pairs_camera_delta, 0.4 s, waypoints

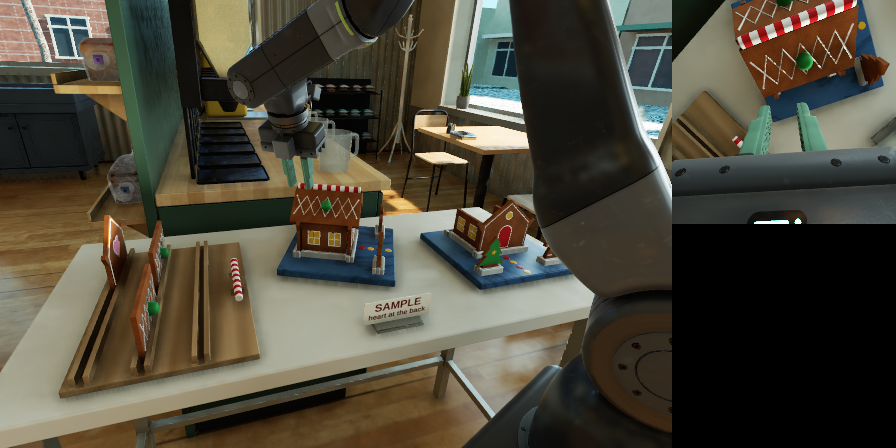R -70 -85 731, 8 74 67, 93 19 -32, 27. Base. Camera 429, 4 -91 -41

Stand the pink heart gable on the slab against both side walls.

position x=-152 y=+6 z=-26 rotation rx=+2.9 ry=-15.9 rz=-6.6 | base forward=+0 left=+0 turn_left=+0.0
